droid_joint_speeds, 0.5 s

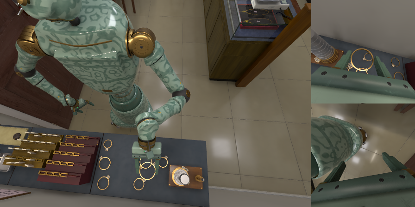R joints 6 55 -73 85 -138 31 0, 127 -320 546, -10 23 -97, 48 -84 -25, 110. L joints 34 38 -20 121 55 -102 -114, 563 280 1009, 77 1 -64, 2 -100 0, 66. Torso joints 327. Base. Camera 539 338 1650, -40 -6 -92, -6 100 -4

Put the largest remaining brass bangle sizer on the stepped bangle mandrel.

[0.00, 0.00, 0.00, 0.01, -0.01, 0.00, 0.01, 0.00, 0.18, 0.28, 0.32, -0.20, 0.41, -0.09, -0.10, 0.45, -0.001, 0.000, 0.000, 0.000]
